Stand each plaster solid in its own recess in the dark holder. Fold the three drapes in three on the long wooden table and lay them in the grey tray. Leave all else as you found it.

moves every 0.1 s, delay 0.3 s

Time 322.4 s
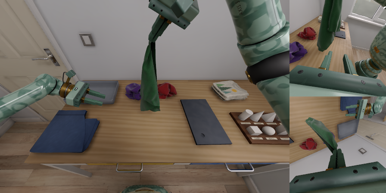C546 R506525341457581540410458488002e579532304 L451587330591541500500500400035e373561263 E500546

Re521470488
R501500499500499500500e519469486 Le500500500
Re516468485
Re513468484
R501500499e511467482
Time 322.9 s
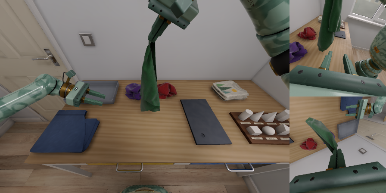C546 R506525340457581540410458487002e587520299 L451587330591541500500500400035e373561263 E500546

R501500499500500500500e508467481
Re505467480
R501499500e502468480
Re500476484
hold
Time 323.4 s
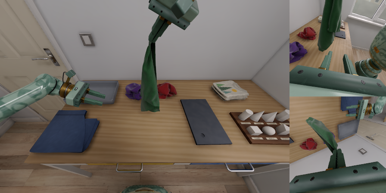C546 R506525340457581539410458487002e592502290 L451587330591541500500500400035e373561263 E500546

hold
hold
hold
hold
hold
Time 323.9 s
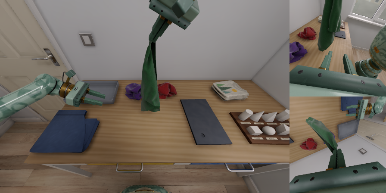C546 R506525340456581539410458487002e592496286 L451587330591541500500500400035e373561263 E500546

hold
R500499499500498499500
R500500498499496499500
R500500497498494498500
R500501497498492498500
R499501496498490497500
R499501496498489496500
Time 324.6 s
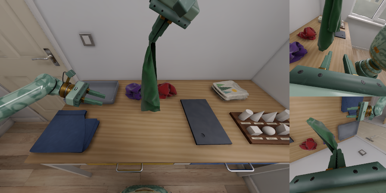C546 R506525340456582536410459483002e592497287 L451587330591541500500500400035e373561263 E500546

R499501496498488496500
R499501496497488497500
R500501496497488497500
R500501496497488496500
R500501496498488496500e491499504
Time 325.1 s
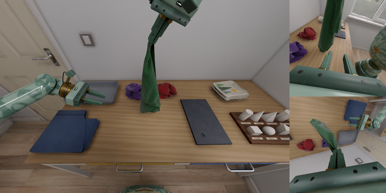C546 R506526338455586523413463467002e590500290 L451587330591541500500500400035e373561263 E500546

R499502496498489496500
R499501496498489496500
R499501496497488496500
R500501496497488496500
R499502496497488497500
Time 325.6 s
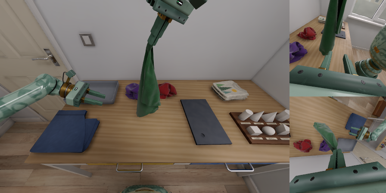C546 R505527336458590510419467451002e585501292 L451587330591541500500500400035e373561263 E500546

R499501495497488497500
R499501495498488496500e488507507
R499501496498489496500e486507508
R499501496497489496500e485516511
R499501495497489496500e481526516
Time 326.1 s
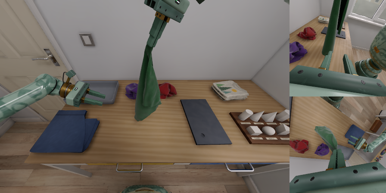C546 R505528334463593497430469435002e579502295 L451587330591541500500500400035e373561263 E500546

R500501497498491497500e481536517
R500501500
hold
R501499499501500500500
hold
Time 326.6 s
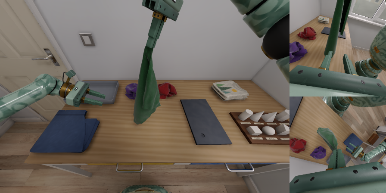C546 R505529333469594487440470426002e571514302 L451587330591541500500500400035e373561263 E500546

hold
hold
hold
hold
hold
